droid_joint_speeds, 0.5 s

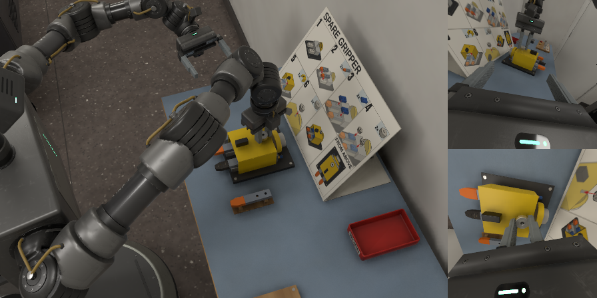R joints 115 -11 -134 55 -61 48 -125, 635 -39 94, 0 0 -100, 97 22 0, 24. L joints 63 49 -55 77 -49 50 -130, 612 223 122, 10 -99 -12, -99 -10 5, 110. Torso joints 636. Base. Camera 263 -701 1190, 20 51 -84, 90 -43 -5

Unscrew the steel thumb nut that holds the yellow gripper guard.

[0.00, -0.01, -0.02, 0.00, 0.00, 0.02, -0.03, 0.65, 0.00, 0.00, 0.00, 0.00, 0.00, 0.00, 0.00, 0.00, 0.000, 0.000, 0.000, 0.000]
